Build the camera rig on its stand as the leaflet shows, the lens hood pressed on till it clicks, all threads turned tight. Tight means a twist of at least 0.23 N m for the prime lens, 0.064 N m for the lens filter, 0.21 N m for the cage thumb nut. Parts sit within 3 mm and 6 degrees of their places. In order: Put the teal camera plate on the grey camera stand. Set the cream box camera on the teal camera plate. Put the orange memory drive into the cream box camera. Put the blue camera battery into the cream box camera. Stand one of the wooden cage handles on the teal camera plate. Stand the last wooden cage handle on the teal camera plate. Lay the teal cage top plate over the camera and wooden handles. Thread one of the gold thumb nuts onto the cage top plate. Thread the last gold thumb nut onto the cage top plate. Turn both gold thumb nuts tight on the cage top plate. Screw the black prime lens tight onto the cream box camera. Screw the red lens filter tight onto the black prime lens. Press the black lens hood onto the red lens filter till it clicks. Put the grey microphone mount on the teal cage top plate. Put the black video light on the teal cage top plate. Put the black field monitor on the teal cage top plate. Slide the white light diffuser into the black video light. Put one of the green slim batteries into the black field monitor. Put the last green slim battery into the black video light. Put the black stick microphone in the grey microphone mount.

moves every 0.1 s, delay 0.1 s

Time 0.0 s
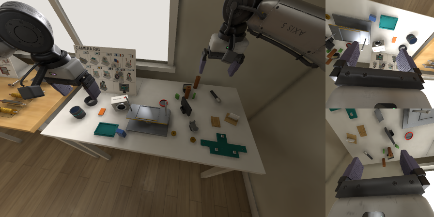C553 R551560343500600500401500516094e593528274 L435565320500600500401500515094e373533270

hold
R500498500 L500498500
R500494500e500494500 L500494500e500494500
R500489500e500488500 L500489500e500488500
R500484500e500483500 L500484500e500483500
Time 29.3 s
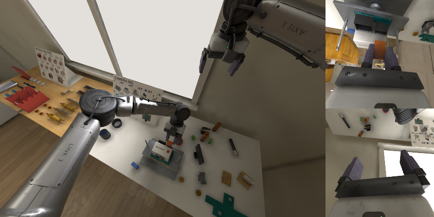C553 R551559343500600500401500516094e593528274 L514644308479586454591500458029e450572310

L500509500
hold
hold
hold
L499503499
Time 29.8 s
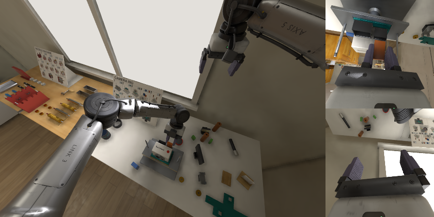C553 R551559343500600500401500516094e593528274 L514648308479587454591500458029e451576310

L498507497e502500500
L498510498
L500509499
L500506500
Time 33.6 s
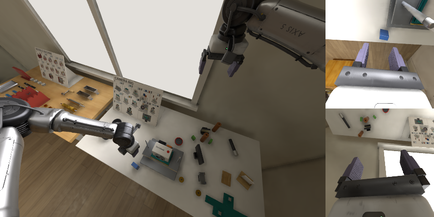C553 R551560343500600500401500516094e593529274 L460653296496600492585499448052e390569296

L504549482505502497500e503546497
L502540490e505533498
L501527497
L499514501501500500500
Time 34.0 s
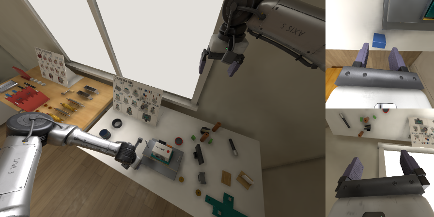C553 R551560343500600500401500516094e593528274 L462673287500600499583500445052e392586295

hold
L500500500
hold
L500501500
L500508500
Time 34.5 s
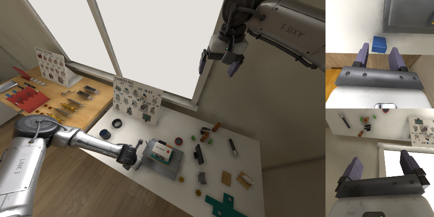C553 R551560343500600500401500516094e593529274 L462677287500600500583500445052e393588295

L500516500500501500500
L500519500
L500518500
L500511500
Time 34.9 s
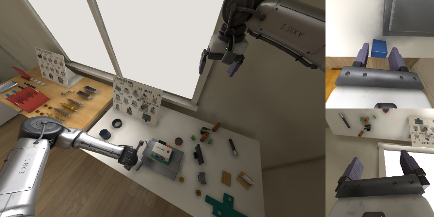C553 R551560343500600500401500516094e593529274 L462683287500600500583500444052e394592295

hold
hold
L499499500500500500460
L500500500500500500460
L500500500500500500460
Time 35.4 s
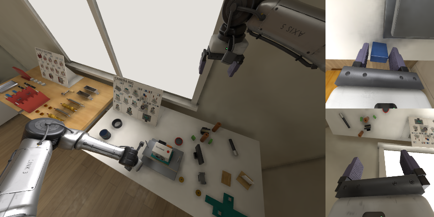C553 R551560343500600500401500516094e593529274 L462685287500600500583500444052e395593295

hold
L500500500500500500460
L500500500500500500460
hold
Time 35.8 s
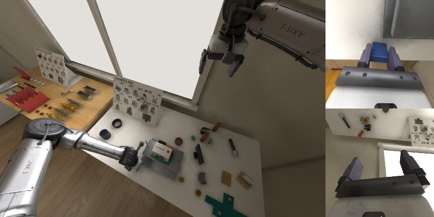C553 R551560343500600500401500516094e593529274 L462685287500600500583500444040e395593295

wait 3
L500486500500499500500
L500471500500497500500
L500457501500494500500
L500447501500491500500
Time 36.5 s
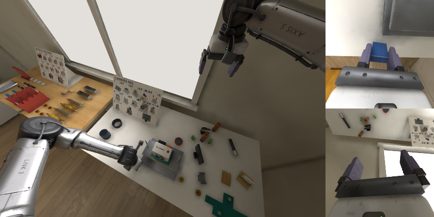C553 R551560343500600500401500516094e593529274 L462679287500600500584500446040e393590295

L501443501500490500500
L504442502499492500500
L510445506499495501500e500465504
Re500501500 L516448511e510466508
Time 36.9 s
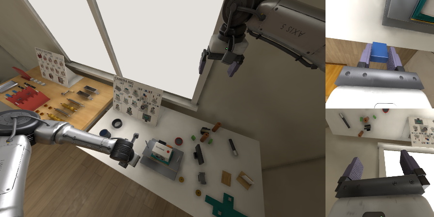C553 R551560343500600500401500516094e593529274 L462655288500600500590500457040e387577294

L524456516e518473511
L531465520e526479514
L539476526e536484518
L545485530e543490520
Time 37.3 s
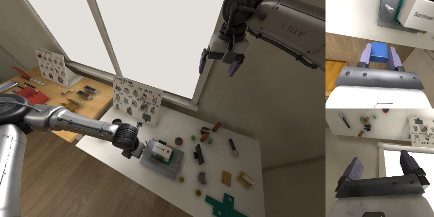C553 R551559343500600500401500516094e593528274 L472635294499600500591500459040e395564298

L549494531e546497519
L548502531e546503516
L541509526
L533514521
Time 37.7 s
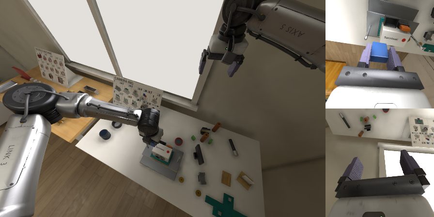C553 R551560343500600500401500516094e593529274 L492632307499600499591500459040e415562306

L521523514
L510529508
L503529503
L500524501
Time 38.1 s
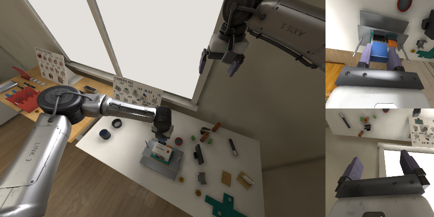C553 R551560343500600500401500516094e593529274 L503641314499600499591500459040e426569309

L500514500
hold
hold
hold
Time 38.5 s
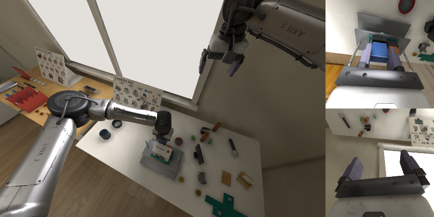C553 R551560343500600500401500516094e593529274 L503647314499600499591500459040e427573309

L498504499
L498508498500501500500
L498510498e501503500
L500509499e500502500
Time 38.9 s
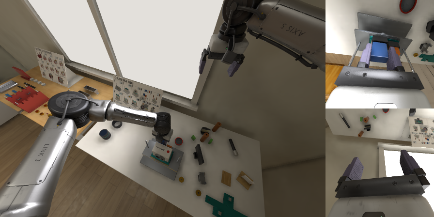C553 R551560343500600500401500516094e593529274 L502650313499600499591500458040e426574309

L500505500e501502500
hold
hold
hold
L500506500
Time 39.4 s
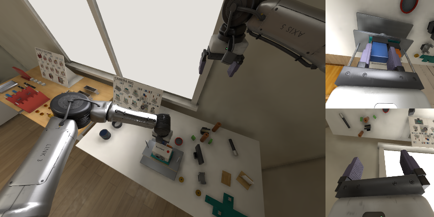C553 R551560343500600500401500516094e593529274 L502652313500600499591500458040e427575309

L500513500
L500514501
L500510501
L500505501
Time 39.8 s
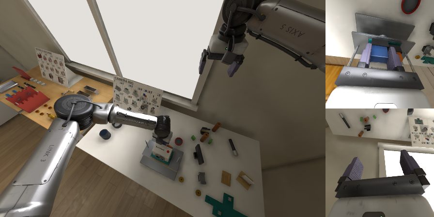C553 R551560343500600500401500516094e593529274 L502656313499600499591500458040e428578309

hold
hold
L500501500500500500510
L500501500500500500505
hold
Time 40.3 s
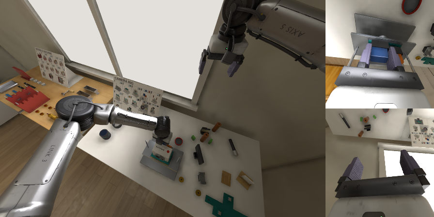C553 R551560343500600500401500516094e593529274 L502657313500600499591500458040e428579309

hold
L500500500
hold
L500494500
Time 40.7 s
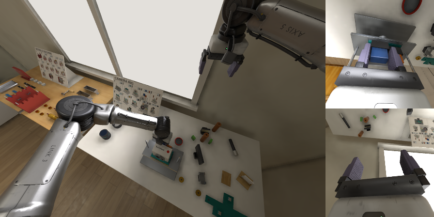C553 R551560343500600500401500516094e593529274 L502658313500600499591500458045e428579309

L500484500
L500474501
L500467500
L500468500501500500500e495478500
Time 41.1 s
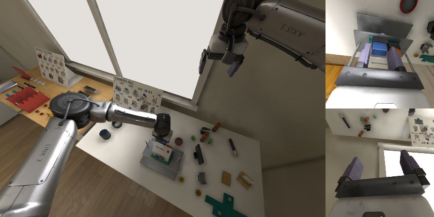C553 R551560343500600500401500516094e593529274 L502649314500600499591500458045e427575309

L500473500e496481499
L500483500e497488499
Re499501500 L500493500
hold
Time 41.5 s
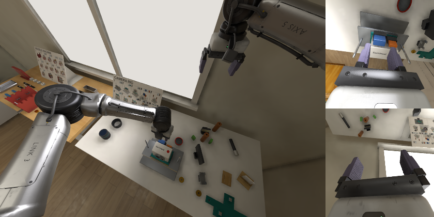C553 R551558343500600500401500516094e592527274 L502637314500600500591500458045e425565309

hold
hold
hold
hold
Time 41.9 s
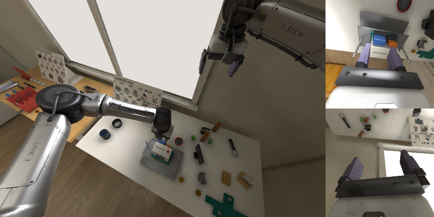C553 R551560343500600500401500516094e593529274 L502639314500600500591500458045e425566309

L500499499
hold
hold
hold
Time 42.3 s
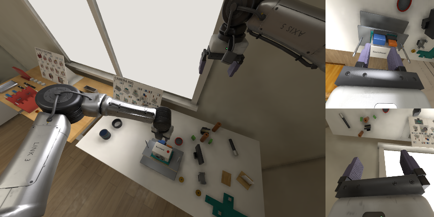C553 R551560343500600500401500516094e593529274 L502639313500600500591500458045e425566309

R504514498500500500460 L498487500500498499500
R508531495500500500460 L496473499500495499500
R512546493500500500460 L491468496500491500500
R514554492500500500461 L486472492500486500500
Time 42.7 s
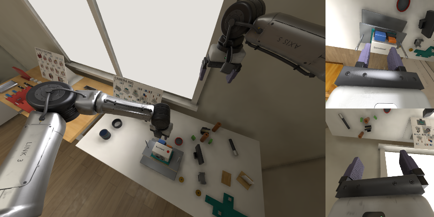C553 R553569342500600500401500516086e597531274 L501631313501600500593500463045e423563308

R515559490e525524495 L478482488500482500500
R515560490e522524495 L471495485499479500500
R516560491e520525496 L463511482499474501500
R516560491e518527496 L458523479499469501500
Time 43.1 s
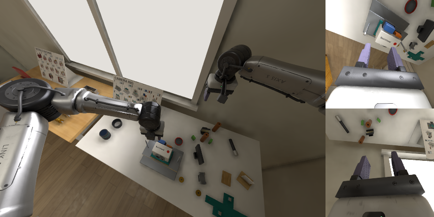C553 R560595338500600500401500516051e607542272 L490626307501600500600499492045e413558305

R515560490e516527496 L456530477500466500500
R515560490e513527497 L456534477500465500500
R515560491 L456535478499464500500
R516560491 L457535478499464500500
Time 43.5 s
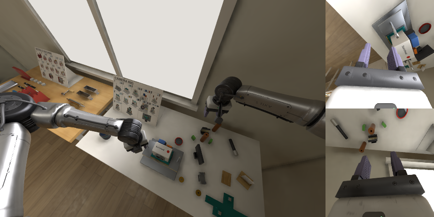C553 R567622333500600500401500515051e614554270 L471639297500600500591500542045e396565299

R514560491 L457535477500465500500
R513560492 L457535478500465500500
R511559494 L457535478500464500500
R509556495e497527502 L458536479500465501500
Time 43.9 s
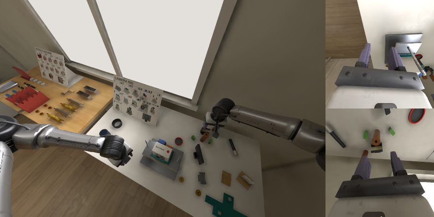C553 R573648330500600500401500516051e617568270 L452655288501600500556499583045e378576287

R505544497 L461536480500471501500
R502529499 L465535483500477500500
R501514500 L475529488500487500500
L486522493500495500500
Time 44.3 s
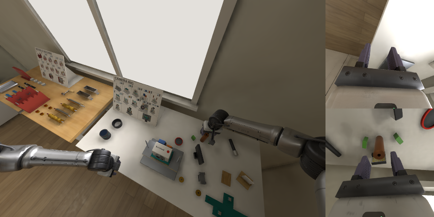C553 R575666329500600500401500516051e616578271 L436671279500600500518500598045e366584271

L495512497
hold
R500500500
hold
hold
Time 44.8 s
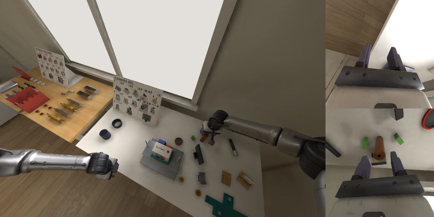C553 R575666329500600500401500516051e615579271 L433675278500600500516500599045e364587269

hold
L500500501
L501500501
L501500501
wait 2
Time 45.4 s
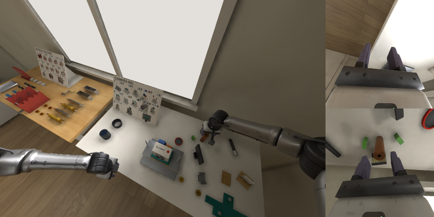C553 R575666329500600500401500516051e615579271 L434675278500600500516500599045e364587269

R500511500
R501521500
R500525499
R500521500
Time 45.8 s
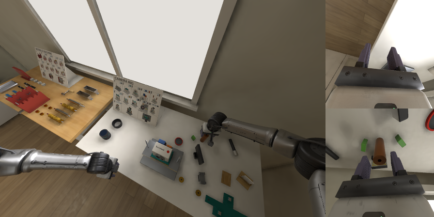C553 R575672329500600500401500516051e614581271 L434675278500600500516500599045e364587269

R500513500
hold
hold
R500499500500500500460
R500500500500501500460
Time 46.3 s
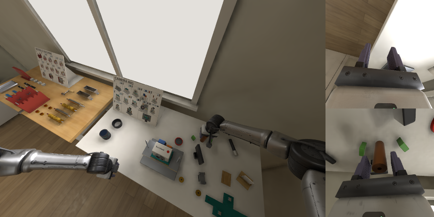C553 R575676329500600500401500516051e613585272 L434675278500600500516500599045e364587269

R500500500500500500460
R500500500500500500500
R500499500500500500460
R500500500500500500464
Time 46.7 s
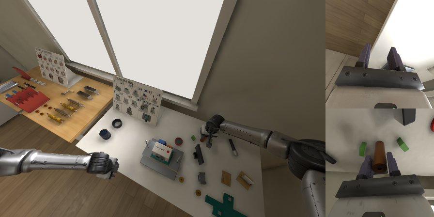C553 R575676329500600500401500516031e613585272 L434675278500600500516500599045e364587269

hold
hold
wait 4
R500485500
R500469500
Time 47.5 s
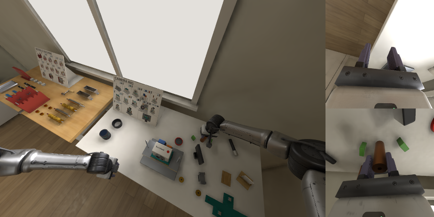C553 R575676328500600500401500516031e613585272 L434675278500600500516500599045e364587269

R501454501e510469496
R501445501e511466494
R500440501e511467492 Le500500500
R500439500e509469492
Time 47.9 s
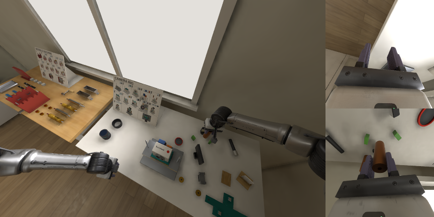C553 R575654329500600500401500516031e617574270 L434675278500600500516500599045e364587269

R500440500e507470492
R500440500e506470491
R500439500e504468491
R500440500
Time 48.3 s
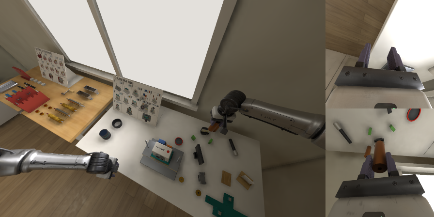C553 R575628329500600500401500516031e621560266 L434675278500600500516500599045e364586269

R500441500
R500445500
R500456500
R500470500
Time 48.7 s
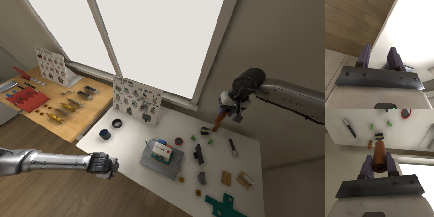C553 R575603329500600500401500516031e622548262 L434675278500600500516500599045e364587269

R499485500
hold
hold
hold
R490504492
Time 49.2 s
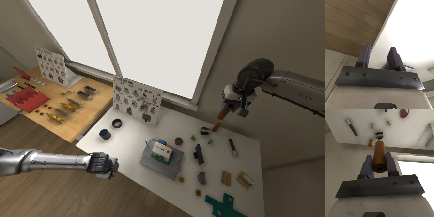C553 R575597329500600500401500516031e621545261 L434675278500600500516500599045e364587269

R478508483e498495500
R466512474
R459513468
R456515466
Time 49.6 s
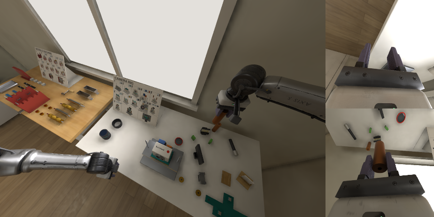C553 R566600322500600500401500516031e620544262 L434675278500600500516500599045e364587269

R455516465
R454516465
R455516465e480497516
R456517465e476497518
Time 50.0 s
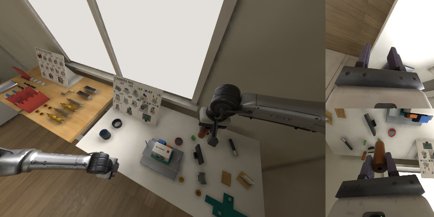C553 R547607307500600500401500516031e616544266 L434675278500600500516500599045e364586269

R457519467500501501500e473501520
R463520472
R472521478
R484521487
